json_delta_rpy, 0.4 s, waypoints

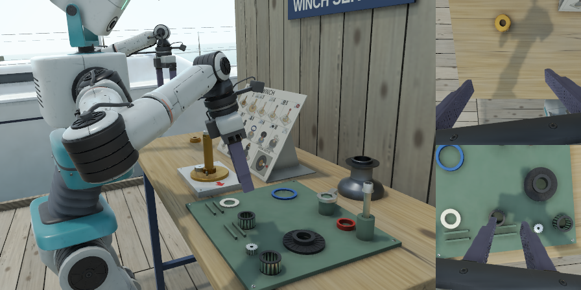R 284 -429 126, 22 -8 -97, -39 -92 -2, 43. L 450 379 219, 0 0 -100, 0 -100 0, 128. Base. Camera -129 -1034 429, 48 83 -28, 86 -51 -5

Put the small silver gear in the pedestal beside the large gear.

{"right": {"position": {"x": -43.7, "y": -74.9, "z": -80.1}, "rotation": {"roll": -1.1, "pitch": -0.8, "yaw": 11.7}}, "left": {"position": {"x": 0.0, "y": 0.1, "z": 0.0}, "rotation": {"roll": 0.1, "pitch": 0.0, "yaw": 0.0}}, "base": {"forward": -0.1, "left": 0.0, "turn_left": 0.0}}
